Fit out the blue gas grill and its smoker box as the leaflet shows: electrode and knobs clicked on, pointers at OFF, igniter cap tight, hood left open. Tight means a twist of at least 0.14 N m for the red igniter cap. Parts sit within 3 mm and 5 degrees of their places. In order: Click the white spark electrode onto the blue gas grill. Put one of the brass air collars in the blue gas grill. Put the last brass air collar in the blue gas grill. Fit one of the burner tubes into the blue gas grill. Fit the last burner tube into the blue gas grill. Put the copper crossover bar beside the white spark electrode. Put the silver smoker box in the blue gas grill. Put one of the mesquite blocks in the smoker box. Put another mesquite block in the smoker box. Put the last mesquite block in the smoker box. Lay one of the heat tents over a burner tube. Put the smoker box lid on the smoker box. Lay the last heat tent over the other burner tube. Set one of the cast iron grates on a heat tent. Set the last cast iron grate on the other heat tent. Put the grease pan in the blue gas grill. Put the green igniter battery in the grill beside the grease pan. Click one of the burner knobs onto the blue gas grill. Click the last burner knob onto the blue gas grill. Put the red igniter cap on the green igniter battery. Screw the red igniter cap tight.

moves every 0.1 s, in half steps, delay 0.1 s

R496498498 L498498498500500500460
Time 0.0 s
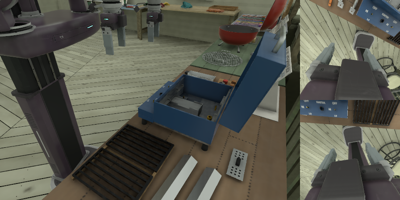C534 R467559420501600500471500404094e435442405 L504569494500600500471500404094e474449487

L508500498500500498460
L526504499500500498460
L550510498498500496476
L572514498498500496500
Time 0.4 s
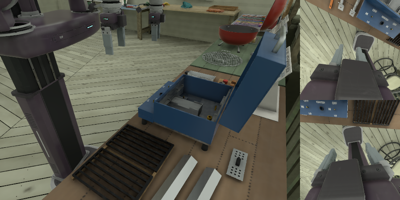C534 R467559420501600500471500404094e434442405 L508570494501600500471500404031e475450487

L586518499498500494500
L592520499498500492500
L596520499498500492500
L596518499498500492500
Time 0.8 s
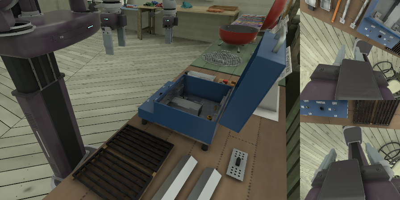C534 R467559420501600500471500404094e434442405 L527574495504600498471500404030e484458488

L596518499498500492500
L596518499498500492500
L592518499498500492500
L582516499498500492500
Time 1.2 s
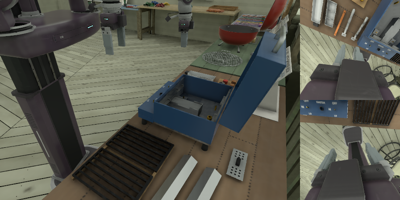C534 R467559420501600500471500404094e434442405 L548579495508600497471500404030e493471488

L564512498498500492500
L542506499
L522502499
hold
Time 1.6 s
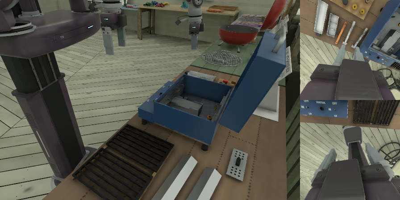C534 R467559420501600500471500404094e434442405 L561581496511599496471499404030e499482488

hold
hold
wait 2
L496496498
hold
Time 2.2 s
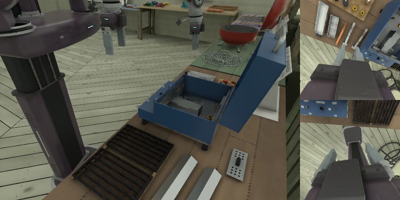C534 R467559420501600500471500404094e434442405 L562581495512599496471500404030e499483488

L496496498
hold
hold
B501501498
B507508488
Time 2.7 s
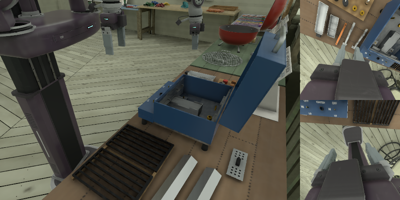C534 R467559420501600500471500404094e434442405 L561581495512599496471500404030e499483488

B516519471
B526530455
L510506504500500500500 B533537444
R512502504 B535539440
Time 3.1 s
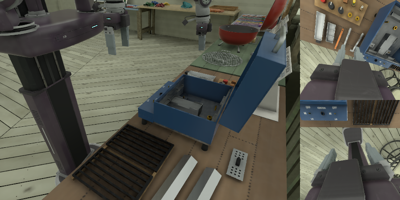C534 R472558419501600500463501407094e440442407 L572580487512599495464500407030e511483485

B532536445
B525528457
B515516474
hold
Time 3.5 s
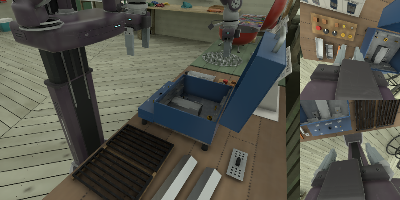C534 R491559418500600500448500414094e453442410 L600582467511599493448500414030e537482475

hold
hold
hold
hold
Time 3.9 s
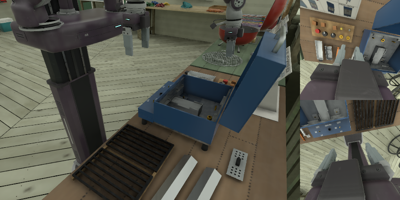C534 R488558416501600500448501415094e453442410 L598580465512599493448500415030e537482475

hold
hold
hold
hold
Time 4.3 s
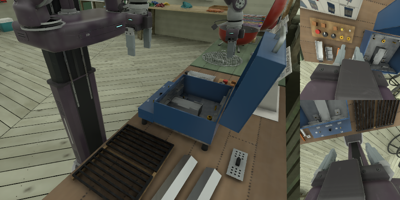C534 R490559417500600500448500415094e454442410 L600582466511599493448500415030e537483475

hold
R500502500 L500502500
R500510500e502512500 L500510500e502514500
R498520498e500522500 L498520500e500524500
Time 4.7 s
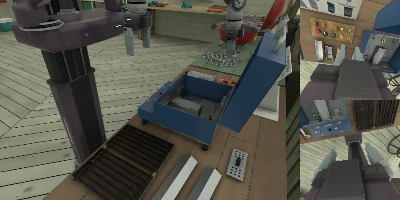C534 R489559417501600500448500415094e454442410 L599581466511599493448500415030e537483475

R496532498e498534500 L496530500e500534500
R496542500e502544500 L496540498e500544500
R496550500e508550502 L496550498e502552500
R498550500e508548502 L498548500e502550500
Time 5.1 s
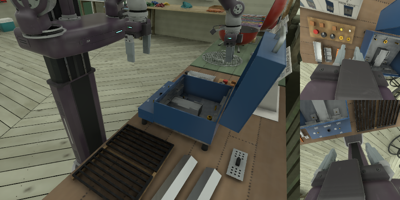C534 R489566417501600500448500415094e454449410 L599588466511599493448500415030e537490475

R498544500e504544500 L498542500e502546500
R496540500e500542500 L498538500e500542500
R496540500e500542500 L496538500e500542500
R498540498e502542500 L496538500e500544500
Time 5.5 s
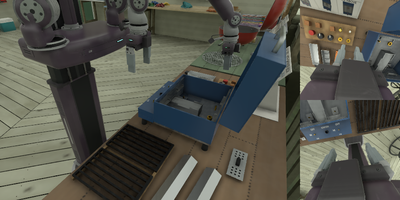C534 R489576417501600500448500415094e455459411 L599599466511599493448500415030e538500475

R498536498e500540500 L498536500e500542500
R498538500e500540500 L498536498e500542500
R496540500e500542500 L496538498e500542500
R496542500e500544500 L496540500e500544500
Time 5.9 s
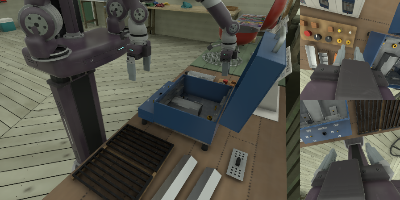C534 R490585417501600500448500415094e455468411 L599608466511599493448500415030e537509475

R498540500e500542500 L498538500e500544500
R498540500e500542500 L498540500e500544500
R498540500e500542500 L498538500e500544500
R496538498e498542498 L498536500e500542500
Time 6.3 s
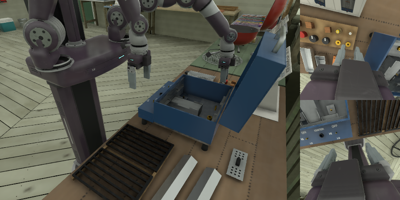C534 R489594417501600500448500415094e455477411 L599617466511599493448500415030e537518475

R496528498e492536498 L498528500e498536500
R498516500e494522498 L496516498e498524500
hold
L498498500
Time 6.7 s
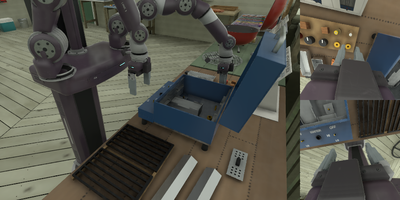C534 R489601417501600500448500415094e453484410 L599623466511599493448500415030e537525475

hold
hold
hold
L518496487494500492500
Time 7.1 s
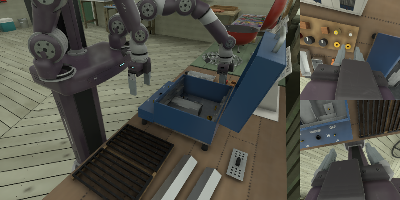C534 R489601417501600500448500415094e454484410 L599623466511599493448500415030e537525475

L537496477491500484500
L535512477491500484500
L525528483492500488500
L512530490
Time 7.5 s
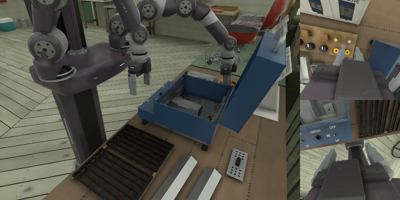C534 R489601417501600500448500415094e454484410 L605624463519597488448500415030e538528474

L504522496
hold
L496500500
L496498500
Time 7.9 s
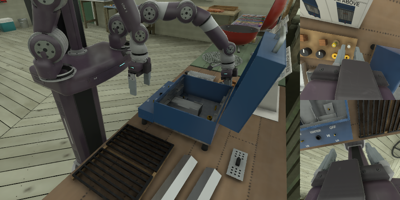C534 R490601417501600500448500415094e454484410 L607630461522597487448500415030e539532474

hold
hold
L498514502
L496528504
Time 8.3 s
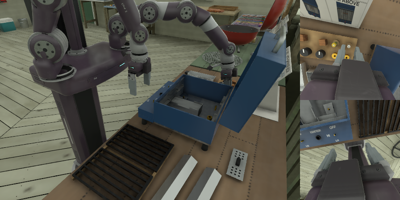C534 R489601417501600500448500415094e454484410 L607630461522597487448500415030e539532474

L496534504
L496534502
L496534500
L498532500
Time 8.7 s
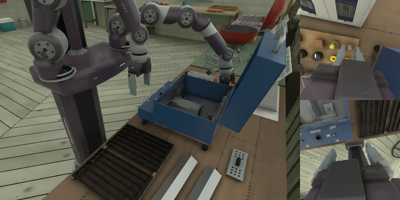C534 R489601417501600500448500415094e454484410 L607638462522597487448500415030e540538475

L498526500500500498500
L496518500
L498508500
hold
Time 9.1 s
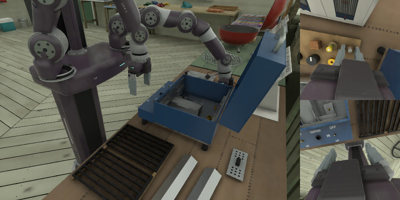C534 R489601417501600500448500415094e454484410 L607643462522597487448500415030e540543475

hold
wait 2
L496498498500500500470
hold
L498496500
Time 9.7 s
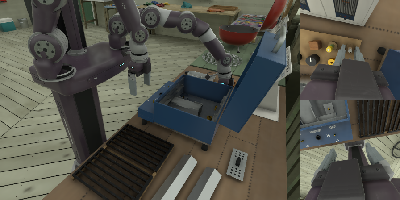C534 R489601417501600500448500415094e454484410 L607644462522597487448500415021e540544474

hold
hold
hold
L498490500
L498480500
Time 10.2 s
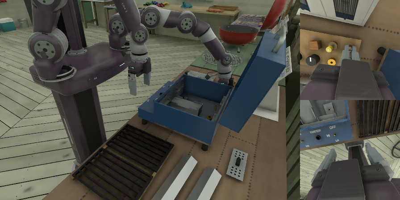C534 R489601417501600500448500415094e454484410 L607644462522597487448500415010e540544475

L496470500
L494462496
L487438484
L479416471
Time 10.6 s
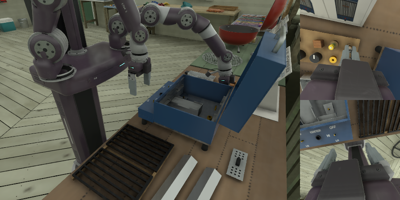C534 R489601417501600500448500415094e454484410 L607638462522597487448500415010e540539474

L473400465
L469398463
L469398463
L471400461
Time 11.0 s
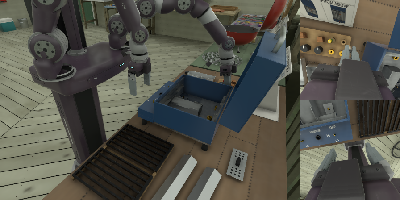C534 R489601417501600500448500415094e454484410 L602619455523596487448501415010e534520471

L464412449
L452430436
L443462424
L437494416
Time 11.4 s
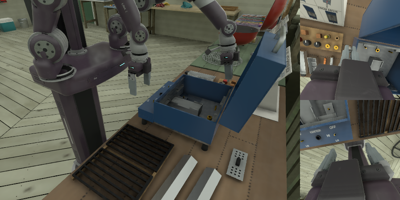C534 R489601417501600500448500415094e454484410 L595601444523596487448501415010e526506466

L433518414
L433532418
L437544424
L438554428
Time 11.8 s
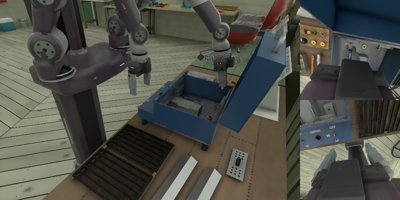C534 R489601417501600500448500415094e454484410 L582603426522597487448501415010e520503456

L446564438
L456572450
L469564467
L481550481
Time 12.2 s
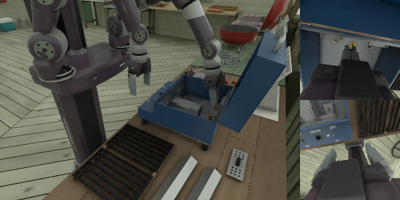C534 R489601417501600500448500415094e454484410 L571617413522597487448501415010e518510445

L490534492
L496522498
L498512500
hold
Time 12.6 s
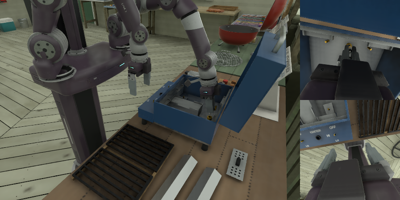C534 R489601417501600500448500415094e454484410 L569626410522597487448500415010e519516442

hold
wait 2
L500504502
L500510502500500498500
L500510502
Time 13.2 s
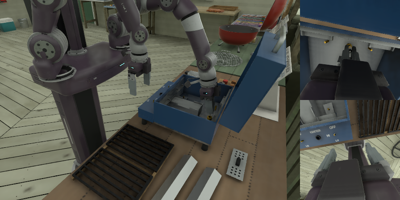C534 R489601417501600500448500415094e454484410 L569627410522597487448500415010e520517442

L498506502
L498502502
hold
hold
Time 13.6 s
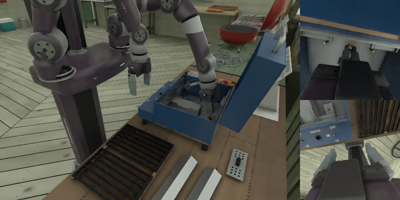C534 R489601417501600500448500415094e454484410 L569629410523596487448501415010e520518442

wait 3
L498502500
L498508500
L498510500
L498506500
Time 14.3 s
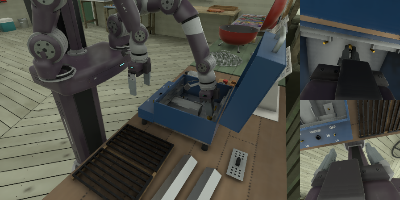C534 R489601417501600500448500415094e454484410 L569630410523596487448501415010e520519442

hold
hold
hold
L498506500
L498514500
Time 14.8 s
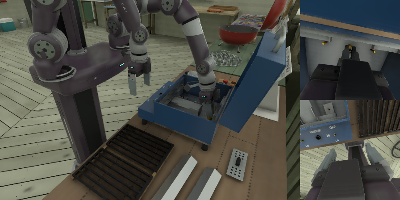C534 R489601417501600500448500415094e454484410 L569631410523596487448501415010e521520442

L498516500
L498520500
hold
L498518500500502502500
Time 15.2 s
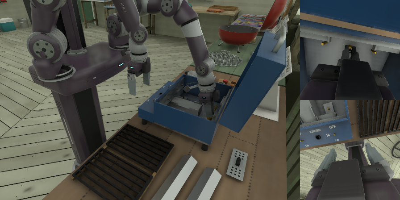C534 R489601417501600500448500415094e454484410 L569632410524596486448501415011e521521441

L498512500
L498504500
L498496500
R498498500 L498492500
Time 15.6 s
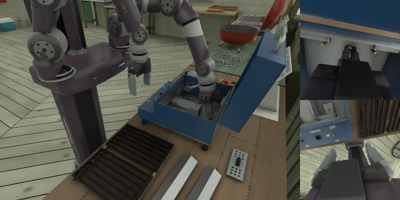C534 R489601417501600500448500415094e454485410 L569632410523596486447500415010e521521442

L498490500
hold
hold
L498490500500500500514
hold
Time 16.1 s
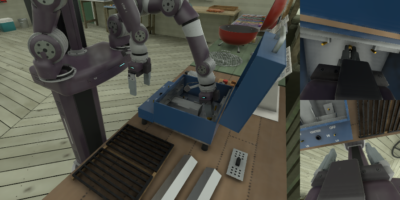C534 R489601417501600500448500415094e454484410 L569632410523596486447500415010e521521442

hold
hold
hold
hold
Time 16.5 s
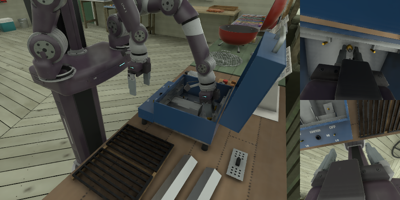C534 R489601417501600500448500415094e454484410 L569631410523596486447500415024e521520442

hold
L496488500500500500516
L496476500
L498464500
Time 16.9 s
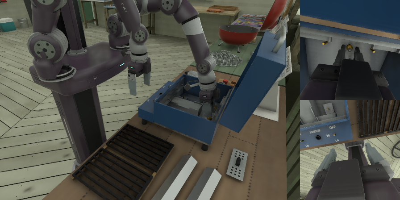C534 R489601417501600500448500415094e454484410 L569630410522596486447500415040e521519442

L500454502
L506430510
L511410522
L522412547
